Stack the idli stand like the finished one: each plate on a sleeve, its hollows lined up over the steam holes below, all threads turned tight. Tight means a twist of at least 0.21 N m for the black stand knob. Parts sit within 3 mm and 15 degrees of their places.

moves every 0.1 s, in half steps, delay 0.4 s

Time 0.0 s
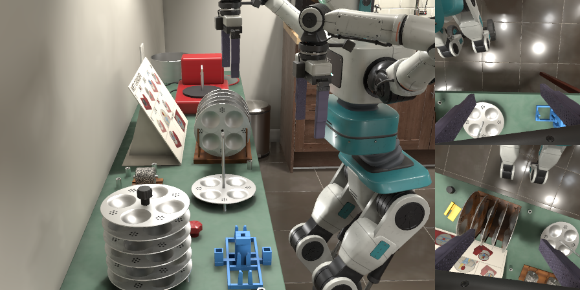C522 R513604648500600500519500402128e540549717 L560617556500600500519500402128e625557520

hold
R500496500 L500496500
R500484500e500484500 L500484500e500484500
R500468500e500466500 L500468500e500466500
R500454500e500456500 L500454500e500456500
R500446500e501454498 L500446500e501454503
R500448500e501456498 L500450500e501454503
R500458500e500458500 L500458500e500458500
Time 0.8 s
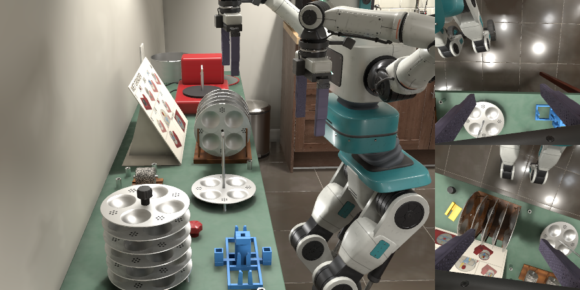C522 R512601648500600500519500402128e540548716 L560614556500600500519500402128e625556520

R500460500e500458500 L500460500e500460500
R500460500e500458500 L500460500e500460500
R500460500e500458500 L500458500e500458500
R500460500e500458500 L500458500e500458500
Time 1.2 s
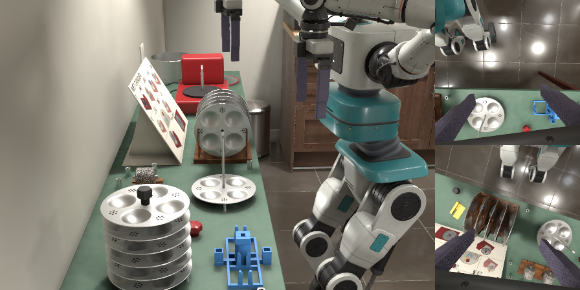C522 R513590648500600500519500402128e541538716 L560604556500600500519500402128e626546520

R500466500e499460502 L500466500e499462497
R500480500e497470503 L500480500e499470497
hold
hold
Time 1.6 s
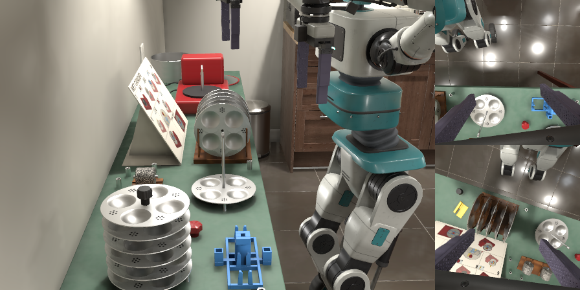C522 R513581648500600500519500402128e541529716 L560594556500600500519500402128e626537520

hold
hold
hold
R500498500 L499506502504496501500
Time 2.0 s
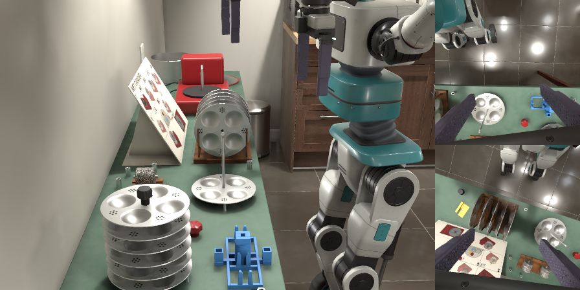C522 R513578648500600500519500402128e540523717 L560591556500600500519500402128e625530520

L498516506512488502500
L498532512522478503500
L496546518530468504500
L492556523535462503500
L491556527535460501500
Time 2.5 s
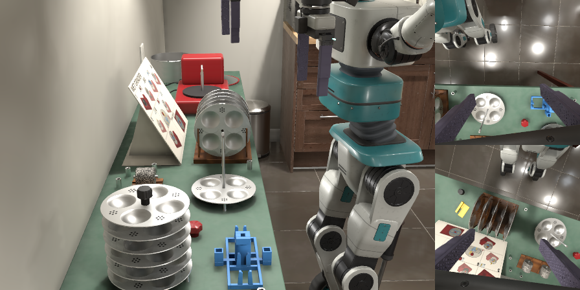C522 R513578648500600500519500402128e540523717 L560591556500600501520501402128e626531519

L494536519523474499500e512562483
Le509508499
L499500502500500500460e506478506
L494516511509488499460e505514497
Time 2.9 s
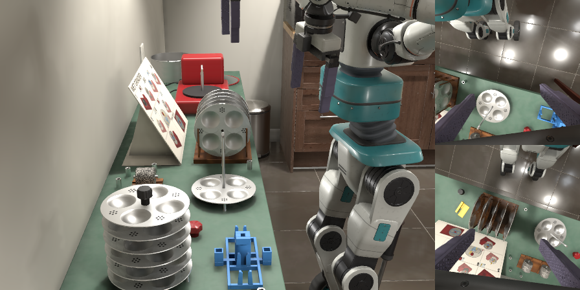C522 R513578648500600500519500402128e540523717 L559601560495598521540522411128e629546513

L487542525527470496460e506588483
Re500500500 L480560540536460493500e496646482
L475564551539456490460e491662495
L471560556535458489460e496624507
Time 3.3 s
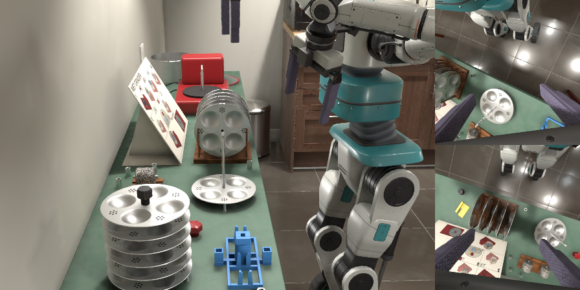C522 R513578648500600500519500402128e540523717 L558605563492595531550530419128e632552511

L471556554532462487460e501572511
L472548552525470487460e498540506
L474542546521474488467
L471540549519474487500
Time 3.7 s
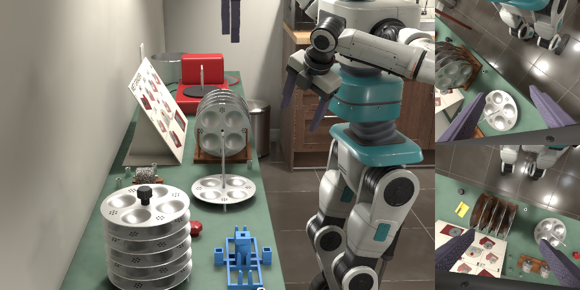C522 R513578648500600500519500402128e540523717 L554617571486586550571544445088e631578508

L467544561522470484500
L463552574523466480500
L457560585523464476500
L454562592520462473500
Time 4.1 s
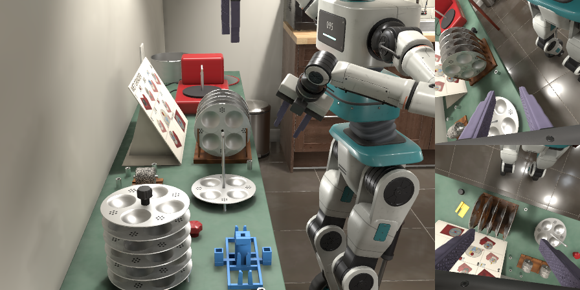C522 R513578648500600500519500402128e540523717 L548628582480576562585544473048e630590510

L456564595518462472500
L460568588514462471500e455586565
L463570578508462471500
L471566562503466473500
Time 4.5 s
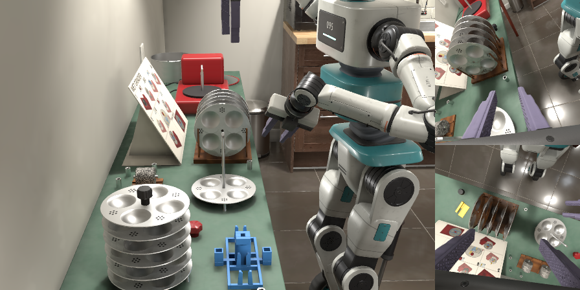C522 R513578648500600500519500402128e540523717 L540639597475568569594533502042e622606516

L479558544499474478500
L487548527498482487500
L491536514
L496522505
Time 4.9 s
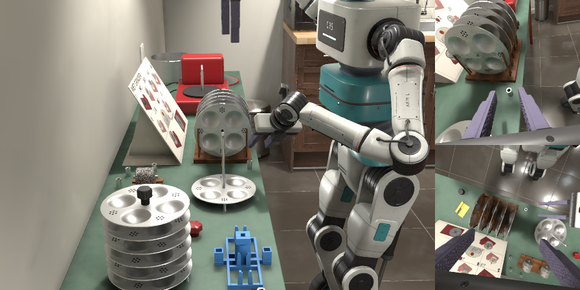C522 R513578648500600500519500402128e540523716 L532653617471567568595510531042e612624529

L499508502
hold
hold
R496512499501502498500 L499508502
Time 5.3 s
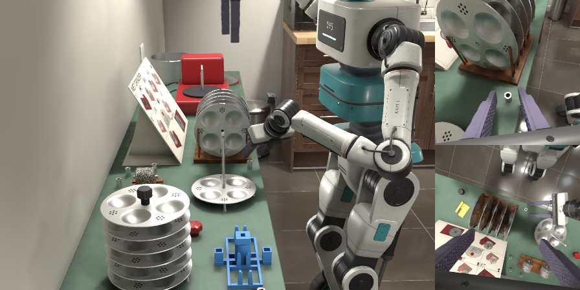C522 R513578648500600500519500402128e540523717 L528664624469570564590500543042e608631537

R493526496501504498460 L496518505
R486552491501506496460 L494530511
R480574489501510492460 L494536513
R475594487501512492500e471538486 L494530511
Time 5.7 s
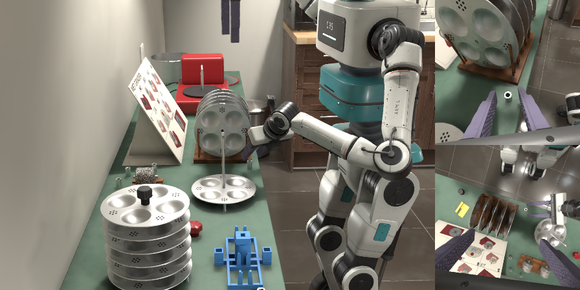C522 R513578648500600500518500402128e540523717 L528665625469570564590500543042e608631537

R473606487501514492500e472542484 L496520505498500499460
R477610486501516492500e472546484 L499510502498500499460
R481606487498516493500e473548487 L499502502500500500460
R488590492499512496460
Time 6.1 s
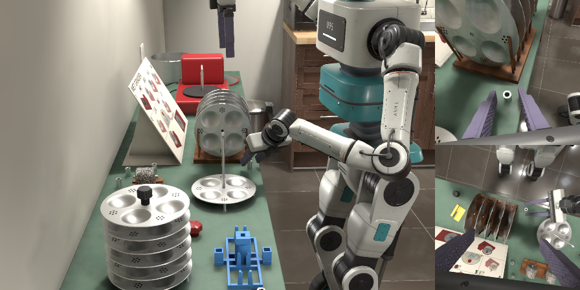C522 R509591646505600501512500401128e536528715 L527672627469571564590500543042e608633540

R497572497499508497460 L500498500500500500464
R501550498501504498460
R503530499500500500476 L500496500
R503514499 L500486500
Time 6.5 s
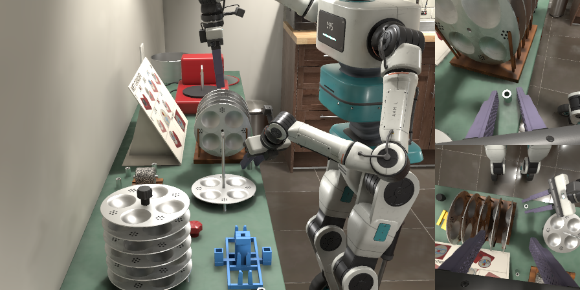C522 R504614643511599500501500400077e530538711 L527674627469571563590500543026e608634541

L499472497
L496446492503496499500
L491422484503494499500
L478410465503488499500
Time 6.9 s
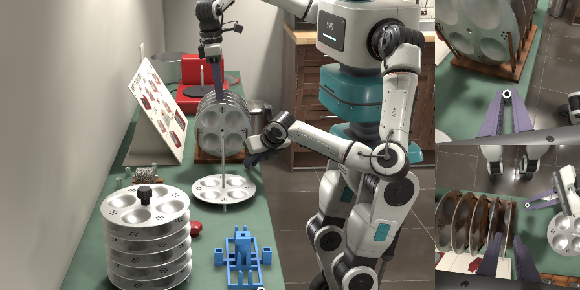C522 R505624643512599500499500400023e527543710 L527673627470571563590500543015e608634541

L467408447503484499500
L463408435500480500500
L462410430499478502500
L463414427499478504500e487470475
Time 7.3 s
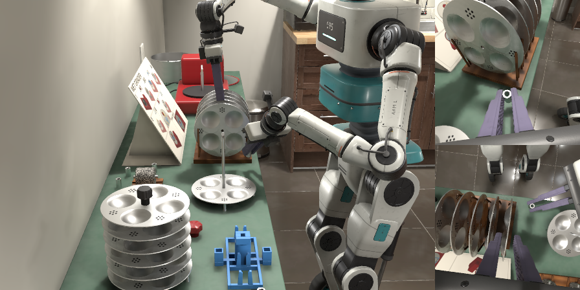C522 R505624643512599500499500400023e527543710 L525659625467570563589500546015e605632539

L462416424499478504500
L463416422501476504500
L464418418501474503500
L469430418499474502500
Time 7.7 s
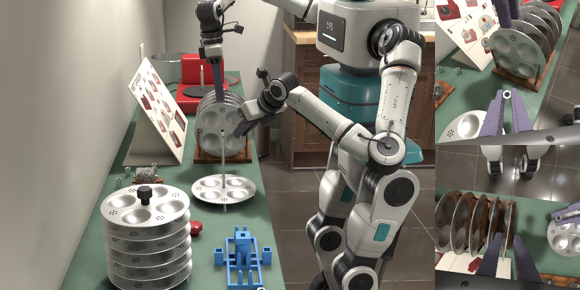C522 R505624643512599500499500400023e527543710 L517640610458570558580500560014e601625532

L472446421498474499500
L478482440499478497500
L486514461499484496500
L494526481
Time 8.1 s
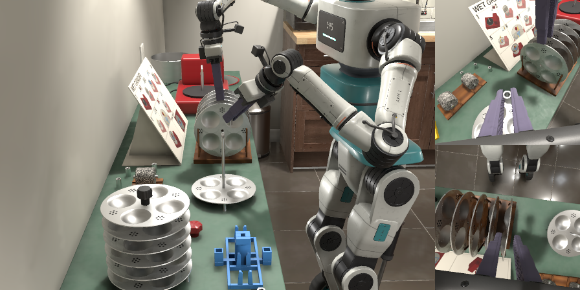C522 R505624643512599500499500400023e527543710 L509622593446569549568501573014e599617526

L498524493
L500516500
hold
hold
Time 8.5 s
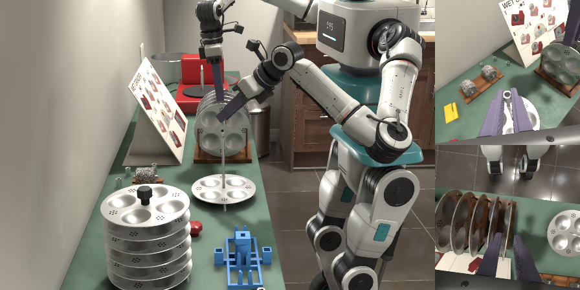C522 R505624643512599500499500400023e527543710 L505619581442571540557500582014e599613523

hold
hold
R500514500 L500508500
R503528499500502500500 L500516500501498498500
R506542500 L498520499
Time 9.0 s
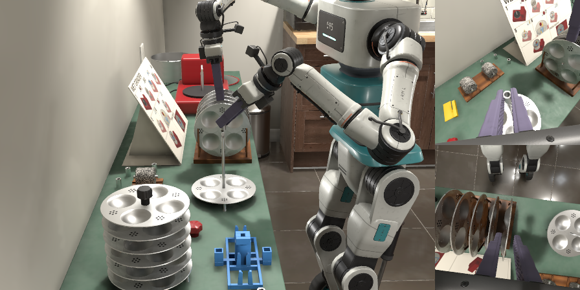C522 R505624643512599500499500400023e527543710 L505622581442571540557500582014e601614523

R506548500 L500522500500500500500
R504542501498500499500 L500536500
R503526499498500499476e498506499 L500552500
R500512500 L500566500
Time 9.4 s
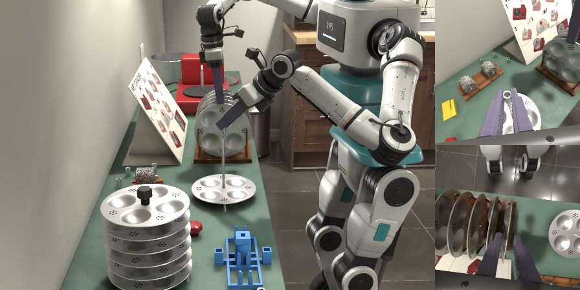C522 R505628643512599500498500400023e527545710 L505624581442571540556500583014e601615524

R502504501 L502574501
L500580500e530528516
L500580500
R500500500 L501578498
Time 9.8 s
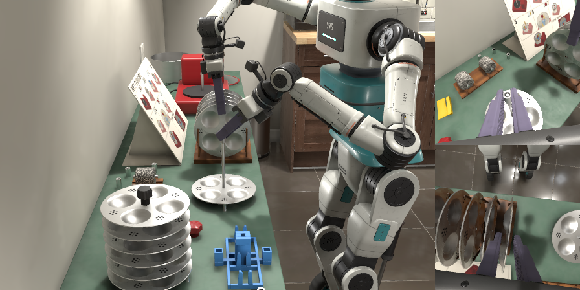C522 R506635643512599499498499400023e526548710 L505633581442571540557500582014e605617524

R500498500 L500576500
R500488500 L502568501
R500474500 L500554500
R500452500 L500538500
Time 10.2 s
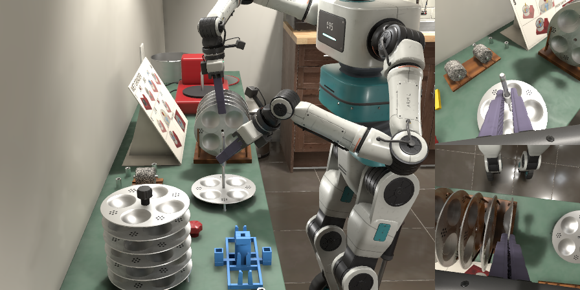C522 R506636643512599499498499400002e526548710 L505651581442571540557500582014e611622527

R500432500 L502526501500500500528
R499410502
R500400500 L501502498
R498414499492502499500e517466518
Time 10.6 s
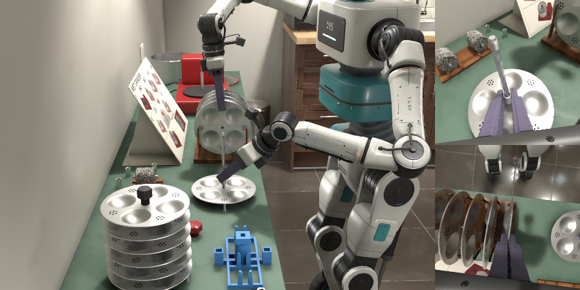C522 R506632643512599499498499400002e526547710 L505664581442571540557500582014e615626530

R499434496479502499500e514480539
R499450485462502500500e513502570
R499462472449504502500e512522589 L500498500
R498474461442506502500e511538588 L503486497
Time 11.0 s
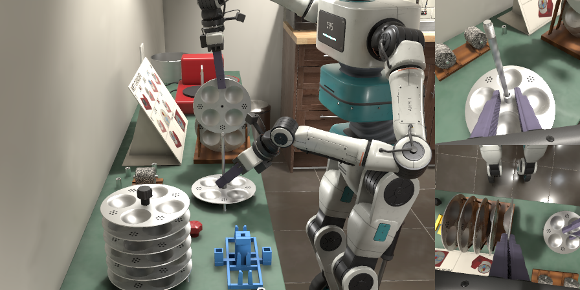C522 R506613643512599498498498400002e529540712 L505667581442571540557500582039e616627531

R499482451441506501500e509550579 L508474494
R503488442440506503500 L516460489
R503494435442508504500 L523454480498504499500
R504500432442510504500 L528464461491512501500
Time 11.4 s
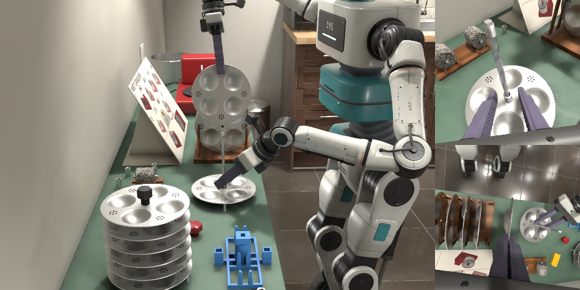C522 R506603638510594468496468405002e532539725 L505666581442571540557500582042e616627531

R505506430443512506500 L530480443483522501500
R506510430447514507500 L526486416475528498500
R509514436452516505500e496556507 L523482394468532496500
R511518442456516504500e492542493 L518482384464532494500e493446470
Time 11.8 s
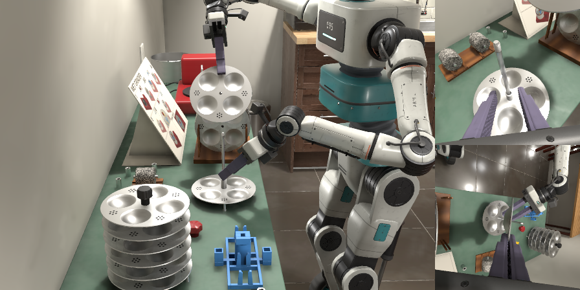C522 R506601626505571430492430429002e534552740 L509657577442571540558501581042e618623527

R513520449463514504500 L515484380463530492500e489458477
R513520456469512504500 L515484379463528492500e485462482
R514516458472514503500 L514482376465528492500
R517518463473516506500 L514482378465528492500
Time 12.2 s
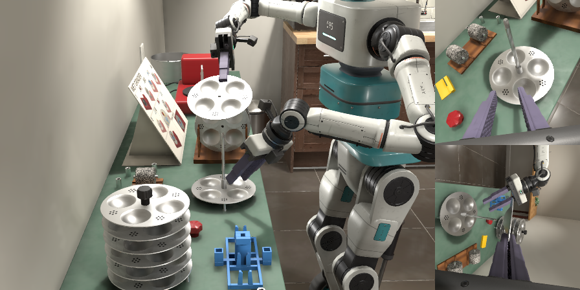C522 R507603611493539408490408462002e533565745 L515654558452580536574516565042e620610518

R514522465477520507500 L514484378465528492500
R516524465480526508500 L514484376465528490500
R518528466484532509500 L514488376465528490500
R519534468490538509500 L514494376466528489500
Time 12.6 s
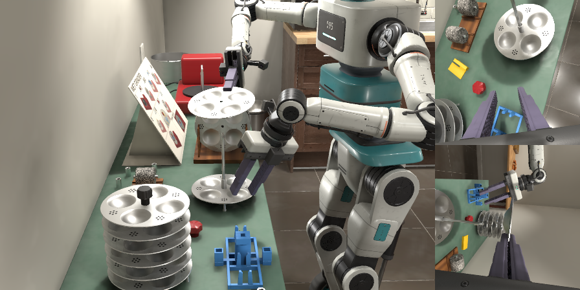C522 R510607602482516403490402486002e530568738 L518650532463590523587525542042e618601513

R517538474497540509500 L517502375467530487500
R514540484500534506500 L516514377467532487500
R510540491503526503500 L514526382465534484500
R503534497501514503500 L512542396467534480500
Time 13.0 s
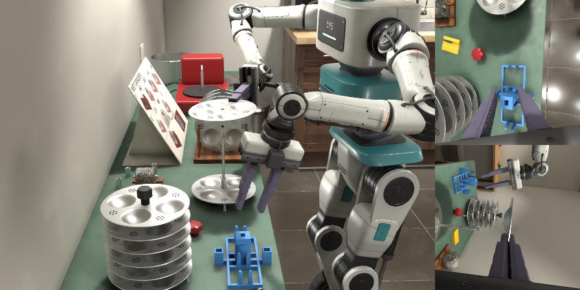C522 R514613594461501408496400500002e524574723 L521647504472596506595527516042e614595512

R500524500 L508552414471532480500
R499514502 L505556441477526482500
L501552465484520486500
R500500500 L497542484490512492500
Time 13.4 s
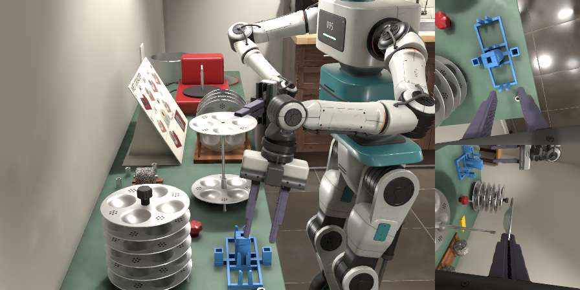C522 R517622591441501419499400500002e523588705 L525651478483598488598516487042e607594512

L496530494
L499516497
hold
hold
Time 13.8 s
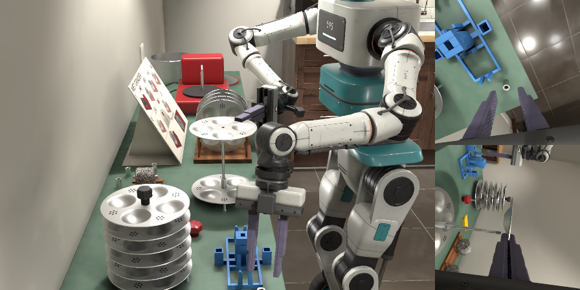C522 R517625591441500420500400500002e524591704 L526662467492597477595500468042e600596515

hold
R499508502 L498510499
R499516502 L498520499
R499520502499500502500 L496532499
R500520500 L494538498499502502500
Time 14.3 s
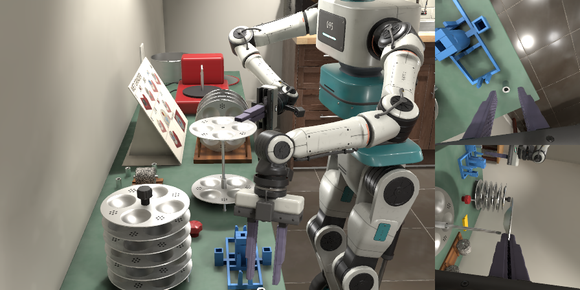C522 R517625591441500420500400500002e524591704 L525665467492597475595500467042e599597516

R500530500503500499500e503510491 L497534497
R501542498506500496500 L499522497500500500460
R498560499508500494500 L498510499500500500460
R500574500511500493500 L498502499500500500460
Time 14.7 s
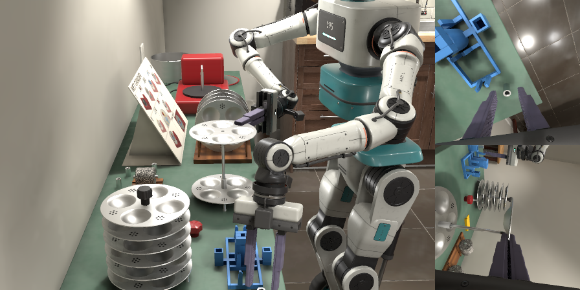C522 R516629591441500420500400500002e524593704 L525670466492597476594500467042e597598517

R500580500511500491500
R500578500511502491500 L500498500500500500473
R500568500509500492500
R500554500508500494500 L502498501
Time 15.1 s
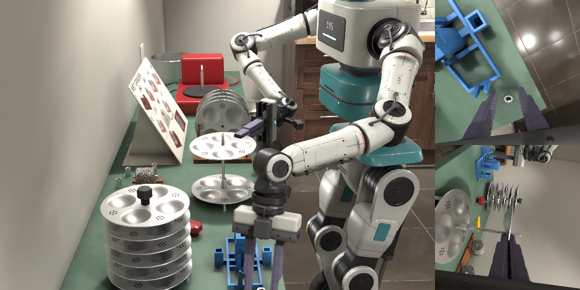C522 R516640591441506420497400495002e525596702 L524674466491597476594500467038e596600518

R500536500 L502486501
R500524500503500499525 L500470500
R502512501 L498444499499506502500
L494422504499512502500e515480486
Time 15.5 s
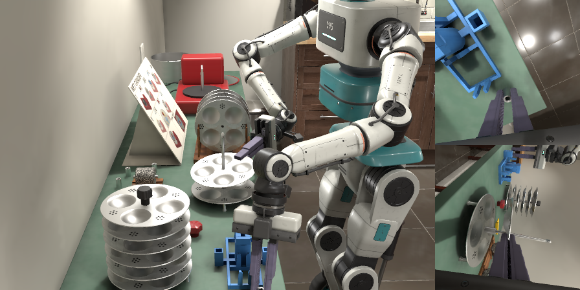C522 R516655591441515421491401488002e528602700 L524674466491597476594500467014e596600518

R500498500e499496496 L487408525500522500500e515478486
Re497496495 L478406552503532499500e512476489
L473416575504536501500
R501500503 L470428589504534501500
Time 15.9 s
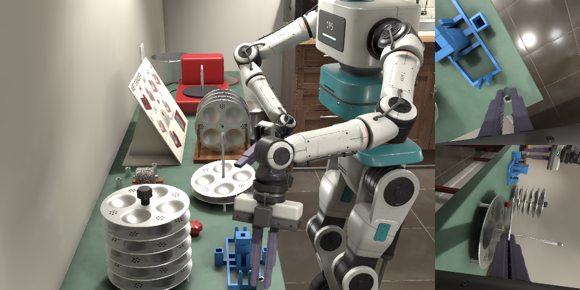C522 R516660591441518421490402486002e529604699 L524665466490596475593501464014e598598516

R509498511 L469438599504534501500
R516496522 L469446604506534500500
R527492539 L472452609506532502500
R535490547 L473454611505532504500
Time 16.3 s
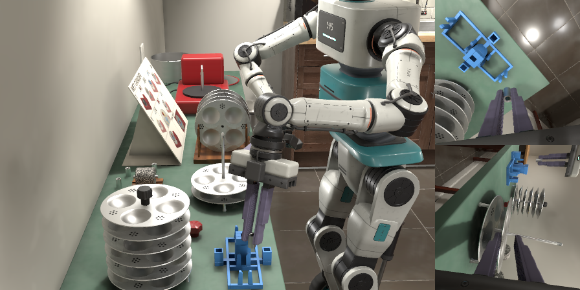C522 R516660591441517421490402486027e528604699 L519646478484596479583502444014e601593513

R529490539 L475456612505532504500
R519494525 L475458612507530504500
L479462613505530504500e468508514
R503500503 L481462614504530506500e465510518
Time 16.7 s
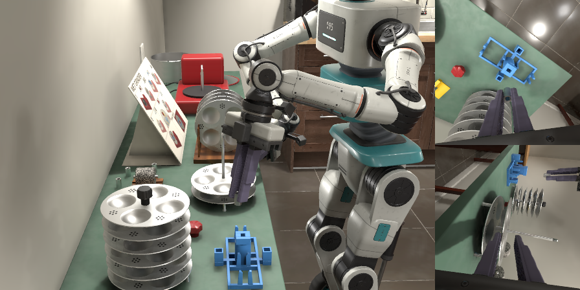C522 R521659597441518421490402486027e528604702 L513634501478597486566504425014e600591513

R500500500 L485462615504530506500e466500514
L487462614503530505500e467486510
L489464614501530504500e462480513
L493468616501532504500e459476516
